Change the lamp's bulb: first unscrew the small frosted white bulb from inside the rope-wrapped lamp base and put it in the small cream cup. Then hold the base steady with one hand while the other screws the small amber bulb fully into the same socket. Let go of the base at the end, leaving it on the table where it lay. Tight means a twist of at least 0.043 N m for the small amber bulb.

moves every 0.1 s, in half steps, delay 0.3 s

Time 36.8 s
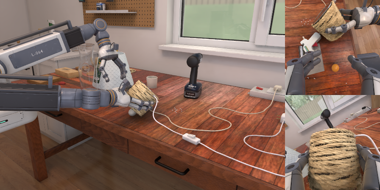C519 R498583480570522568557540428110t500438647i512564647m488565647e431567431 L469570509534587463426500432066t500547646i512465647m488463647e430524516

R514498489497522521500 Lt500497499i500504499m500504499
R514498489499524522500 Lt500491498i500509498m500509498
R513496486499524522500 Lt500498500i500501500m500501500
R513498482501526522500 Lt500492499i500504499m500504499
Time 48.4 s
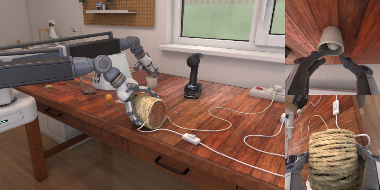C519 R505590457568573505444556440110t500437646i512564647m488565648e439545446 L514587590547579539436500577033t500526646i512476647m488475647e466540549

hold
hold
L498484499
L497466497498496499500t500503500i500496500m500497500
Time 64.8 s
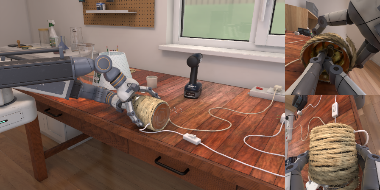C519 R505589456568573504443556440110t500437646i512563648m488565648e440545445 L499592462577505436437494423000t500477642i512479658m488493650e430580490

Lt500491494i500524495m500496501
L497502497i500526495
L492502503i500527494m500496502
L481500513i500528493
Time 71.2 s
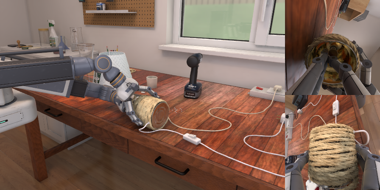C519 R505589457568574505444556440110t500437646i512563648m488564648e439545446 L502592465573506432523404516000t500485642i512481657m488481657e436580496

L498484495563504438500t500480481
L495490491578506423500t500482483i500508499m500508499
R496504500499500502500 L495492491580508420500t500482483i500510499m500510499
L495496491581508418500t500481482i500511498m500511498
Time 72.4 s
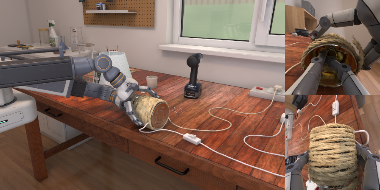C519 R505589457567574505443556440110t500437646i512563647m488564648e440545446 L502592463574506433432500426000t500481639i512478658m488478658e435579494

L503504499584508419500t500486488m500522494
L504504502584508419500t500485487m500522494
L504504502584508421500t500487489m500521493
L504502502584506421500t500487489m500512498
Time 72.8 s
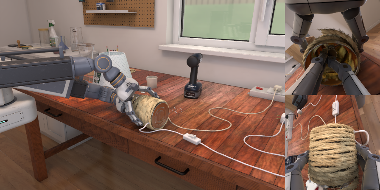C519 R505589457567574505443556440110t500437646i512563647m488564648e440545446 L502593464573505432456580459000t500482640i512479658m488482657e436581494

L502502501579506426500t500485488i500508498m500505499
L502502501552504453500t500487490i500510497m500504500
L502502501522502481500t500486489i500512496m500504500
Lt500488491i500513495
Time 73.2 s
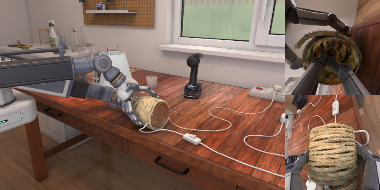C519 R505589457567574505443556440110t500437646i512563647m488564648e440545446 L503593465573505432501600508000t500481640i512477658m488482657e437581495

L500502500t500488490i500511496m500505500
L497500501t500491492i500514496m500504500
L494490499t500489491i500516497m500504500
L493480497495498506500t500492493i500517497
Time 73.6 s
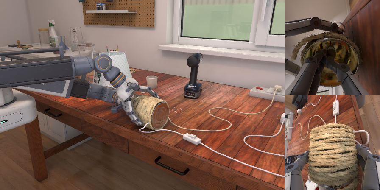C519 R505589457567574505443556439110t500437646i512563647m488564648e440545446 L504593464573505432515596524000t500478639i512477656m488476658e438581495

L496482498467496534500t500490492i500511498m500504500
L498490499435494561500t500489492i500505500m500505499
L501494503420494576500t500488491i500505500
L502494501416494581500i500507500m500504499
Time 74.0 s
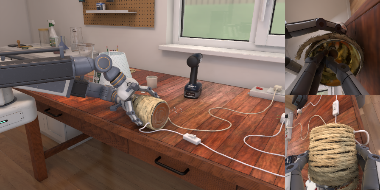C519 R505589457567574505443556439110t500437646i512563647m488564648e440545446 L503592464573506432511597520000t500479639i512483655m488475658e437580495

L503494503416494581500t500489490i500507500m500507498
L501496503416494581500t500490490i500508500
L501498503416494581500t500489490i500506499m500507498
L501500503415494582500t500490492i500502499m500509498
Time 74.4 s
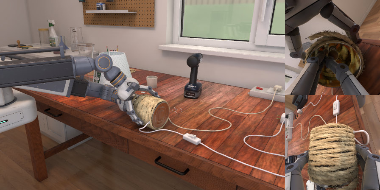C519 R505589458567574505443556440110t500436646i512563647m488564648e440544446 L503591465573506432455578458000t500478640i512480657m488478657e437579495

L502502501415494582500t500489491i500500499m500505499
L500502500416494581500t500489491i500505498m500505500
L500502500416494581500t500488491i500507498
L497502501416494581500t500490493i500509497m500510499
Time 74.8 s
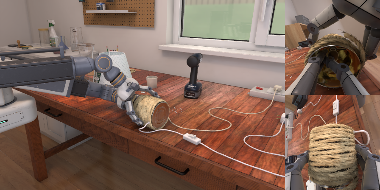C519 R505589458567574505443556440110t500436646i512563647m488564648e440545446 L503592465573506432432516428000t500479639i512480657m488480656e437579495

L496502498416494581500t500489492i500505499m500508499
L496500498416494581500t500490491i500504500
L497498497416494581500t500488489m500507498
L495498496417494581500t500489490
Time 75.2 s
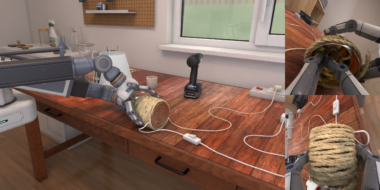C519 R505589458567574505443556440110t500436646i512563647m488564648e440545446 L503593465573505432455429446000t500477639i512480656m488478657e437580495

L495498496416494581500t500492493m500509498
L497496497420494576500i500510498m500511497
L503486499449496550500t500491493i500507499m500506499
L506476501487500514500t500490492i500510498
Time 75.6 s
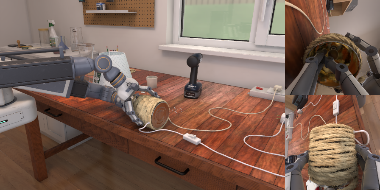C519 R505589458568574505443556440110t500436646i512563647m488564648e440545446 L503593464573506432501400493000t500476639i512478656m488478656e437580495

L503478497531504470500t500490491i500506500m500505500
L498486495564504436500t500491492i500508499
L495490491580506420500t500492493i500514497m500509499
L493494490585506418500i500515497m500512498
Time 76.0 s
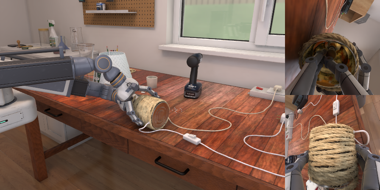C519 R505589458568573505444556440110t500436646i512563647m488564648e440545446 L503590464573507432522403514000t500476638i512475657m488476656e437578495

L493496490585506418500t500489491i500518496m500516497
L493498492584508415500t500493494i500516497m500515497
L493498492584508415500t500490491i500517496m500520496
L494500493585508418500t500493495i500511498m500518496
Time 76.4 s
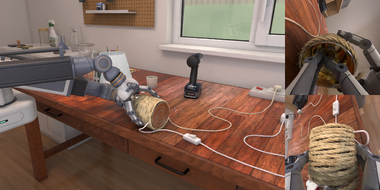C519 R505589457568574505443556440110t500436646i512563647m488564648e440545446 L503590463574507433475411463000t500476638i512477656m488475657e436578494

L494502493585508418500t500492494i500508498m500519496
L496504494585508418500t500493495i500506498m500524494
L497506497585508418500t500492493m500521495
L499506497587508418500t500493494i500506499m500522495
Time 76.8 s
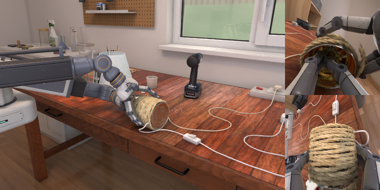C519 R505589457567574505443556440110t500437646i512563647m488564648e439545446 L502591463574506433436474428000t500476639i512478656m488477656e435579493

L500504500588508417500i500507500m500523495
L500504500586508416500t500494494i500507500m500511498
L502504501585508418500m500507499
L504504502587508418500m500506499
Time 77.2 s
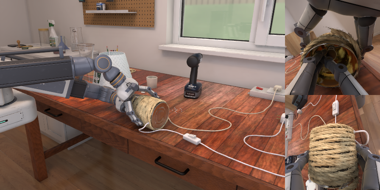C519 R505589457567574505443556440110t500437646i512563647m488564648e439545446 L502593463574506433441554440000t500476639i512478655m488479656e436580493

L505502502587506418500m500506499
L507500503580506424500i500509499
L505500502553504451500t500493495i500511498
Li500517497m500507498
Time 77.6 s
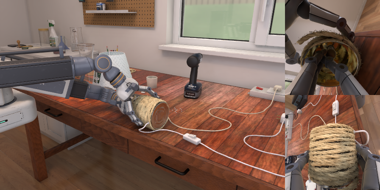C519 R505589457567574505443556440110t500437646i512563647m488564648e440545446 L503594464573505432493600501000t500476638i512476656m488478656e437581495

L501502498506500496500i500515497
Li500520495
Lt500494495i500518496m500507499
Rt500526502i500482503m500482503 L500498500i500519496
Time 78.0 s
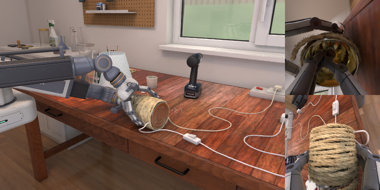C519 R505589457567574505443556439110t500437646i512563647m488564648e440545446 L503594464573505432515596523000t500476639i512476656m488478656e438581495

L498488499i500520496m500507500
L496480498496498505500i500521495
L496482498468496532500i500511498
L498486499437496562500i500505499m500506500
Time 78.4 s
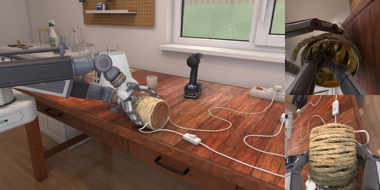C519 R505589457567574505443555439110t500437646i512563647m488564648e440544446 L503593464573505432515596523000t500476639i512479656m488478656e437581495

L501492503419494578500t500492493i500503500m500507500
L503494503416494581500i500504500m500507500
L503496503416494581500t500492492i500506500
L501498503416494581500i500507500m500507499
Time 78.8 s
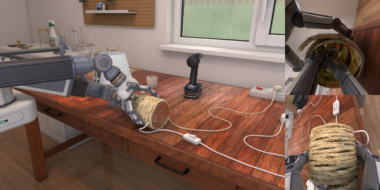C519 R505589458567574505443556440110t500436646i512562648m488564648e440544446 L503591464573506432486599494000t500478640i512482656m488479657e437579495

L500498500415494582500i500510499m500505499
L502500501415494582500t500490491i500506500
L500502500416494581500t500487490i500505499m500505499
L498502499416494581500t500490492i500503499
